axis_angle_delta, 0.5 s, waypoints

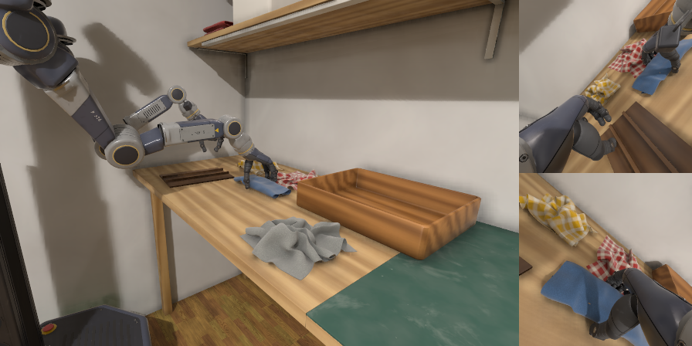R 650 -59 776, 2 0 -100, 99 15 2, 72, tips 15 3 125, 21 90 125, 4 91 125, -13 91 122, -27 91 108. L 553 171 868, 0 -1 -100, -99 13 -1, 30, tips 15 -24 124, 24 -69 126, 7 -69 125, -10 -40 66, -22 -39 59. Base. Camera 226 -893 1070, 44 86 -27, 89 -46 1

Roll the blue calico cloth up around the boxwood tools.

right position: 0.5 0.1 0.5; rotation: -0.15 0.99 0.00 5.2; gripper: 9.6; thumb: 0.0 -1.5 -0.1; index: 0.0 1.5 0.0; middle: 0.0 1.9 0.0; ring: 0.0 1.5 0.0; little: -0.1 1.2 -0.6
left position: 0.0 0.0 0.0; gripper: 3.0; thumb: 0.0 0.0 0.0; index: 0.0 0.0 0.0; middle: 0.0 0.0 0.0; ring: 0.0 0.0 0.0; little: 0.0 0.0 -0.1
